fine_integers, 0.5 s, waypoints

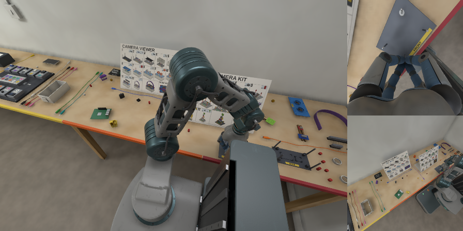R -201 -304 69, 0 0 -100, 20 98 0, 7, tips 0 -13 156, 13 0 156, 0 12 156, -13 0 157. Base. Head -74 50. Camera -40 89 720, 17 -61 -77, -96 -27 0
-20137,-30422,6906,3226,31248,46,687,0,-1349,15648,1305,0,15646,0,1238,15636,-1272,0,15659,0,0,0,-12987,8782

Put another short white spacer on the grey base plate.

-20112,-30438,5740,3116,31295,-23,0,0,-968,15495,602,-100,15246,0,577,15321,-473,-100,15259,-15,0,-5,-12984,8782
